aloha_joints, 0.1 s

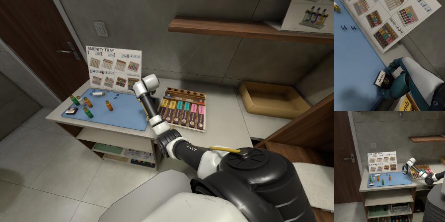R joints 40 -1 79 -12 -81 16, 634 -252 48, 0 0 -100, 96 -30 0, 62, tips 15 8 124, 24 85 126, 7 85 125, -10 40 66, -21 39 60. Torso joints 332. Base. Head -32 47. Camera 83 -45 579, 55 -36 -76, -52 -85 2
[0.701, -0.021, 1.374, -0.207, -1.405, 0.274, 0.64, 0.015, 0.008, 0.124, 0.024, 0.085, 0.126, 0.007, 0.085, 0.125, -0.010, 0.040, 0.066, -0.021, 0.039, 0.060, 0.332, 0.000, 0.000, 0.000, -0.551, 0.815]

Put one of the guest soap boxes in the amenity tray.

[0.697, -0.024, 1.372, -0.210, -1.401, 0.276, 0.65, 0.015, 0.008, 0.124, 0.024, 0.085, 0.126, 0.007, 0.086, 0.125, -0.010, 0.040, 0.065, -0.021, 0.039, 0.060, 0.332, 0.000, 0.000, 0.000, -0.551, 0.816]
